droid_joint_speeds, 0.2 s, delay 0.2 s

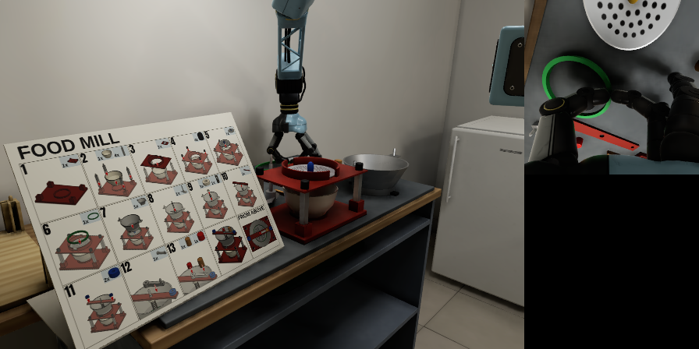R joints 12 79 -40 69 53 50 103, 730 -447 35, -3 -2 -100, -97 -26 4, 0, tips 0 -15 158, 30 101 173, 0 8 160, -30 100 173. Torso joints 686. Base. Camera 175 722 393, 47 -83 -29, -87 -49 0

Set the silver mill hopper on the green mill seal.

[-0.11, -0.35, -0.06, 0.32, -0.07, 0.06, 0.00, 1.00, 0.000, 0.000, 0.000, 0.000, 0.006, -0.003, 0.000, 0.000, 0.000, 0.000, 0.000, 0.000, 0.000, 0.000, 0.000, 0.00]
